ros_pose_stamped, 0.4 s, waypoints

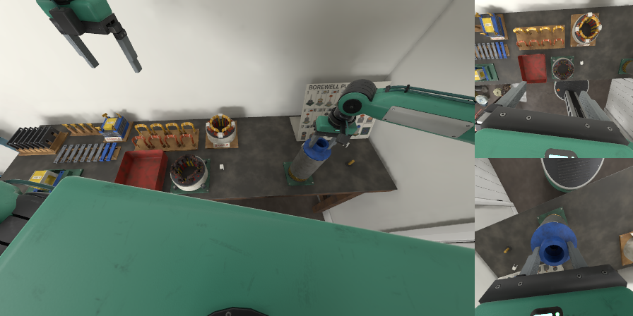R 511 -234 260, -1 0 -100, -5 100 0, 53. L 459 385 525, 0 0 -100, 0 -100 0, 110. Base. Camera 120 12 747, 49 9 -86, 18 -98 0
right_pose: {position: {x: 0.5106, y: -0.2336, z: 0.2599}, orientation: {x: 0.024, y: -1.000, z: 0.000, w: 0.007}}
right_gripper: {position: 0.0535}
left_pose: {position: {x: 0.4595, y: 0.3846, z: 0.5252}, orientation: {x: 1.000, y: 0.001, z: 0.000, w: 0.001}}
left_gripper: {position: 0.1100}
base: {forward: 0.0000, left: 0.0000, turn_left: 0.000}

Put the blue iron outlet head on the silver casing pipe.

right_pose: {position: {x: 0.5122, y: -0.2330, z: 0.2613}, orientation: {x: -0.406, y: -0.914, z: 0.004, w: 0.004}}
right_gripper: {position: 0.0420}
left_pose: {position: {x: 0.4605, y: 0.3844, z: 0.5252}, orientation: {x: 1.000, y: 0.000, z: -0.001, w: 0.002}}
base: {forward: 0.0003, left: 0.0002, turn_left: 0.001}
